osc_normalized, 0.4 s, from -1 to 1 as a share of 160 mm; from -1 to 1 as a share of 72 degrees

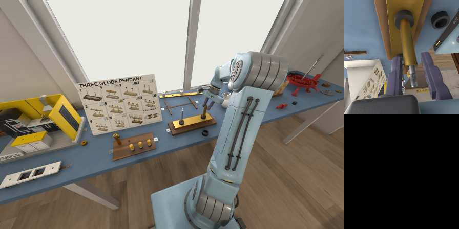R 468 -198 990, -11 41 -90, -97 -25 0, 27. Base. Camera 18 158 1429, 69 -23 -69, -32 -95 0

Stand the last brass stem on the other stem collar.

[-0.005, 0.228, 0.285, -0.005, -0.003, 0.046, 0.25, 0.000, 0.000, 0.000]
